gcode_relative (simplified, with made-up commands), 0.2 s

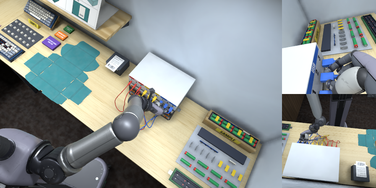R 534 -442 192, 80 -30 -52, -50 -81 -29, 0, tips 2 40 98, 13 58 106, 5 38 53, -8 37 48. Base. Camera 81 -424 1130, 44 12 -89, 36 -93 5

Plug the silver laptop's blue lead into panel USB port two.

G91 G1 X0.0 Y0.0 Z0.0 A0.0 B-0.4 C0.1 S0.0
